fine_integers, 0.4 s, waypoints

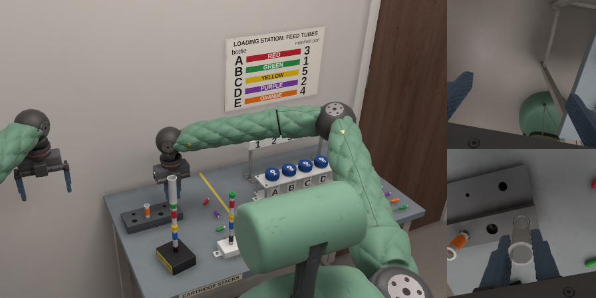R 801 46 94, 0 0 -100, 7 -100 0, 23. L 751 423 236, 0 0 -100, 0 -100 0, 110. Camera -425 349 1008, 80 -31 -50, -36 -93 1
80090,4647,9402,31357,1141,-48,2285,75090,42279,23625,31408,0,-37,11000

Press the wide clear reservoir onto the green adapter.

73394,755,21381,31364,1135,-43,0,75032,42260,23680,31407,3,-49,11000
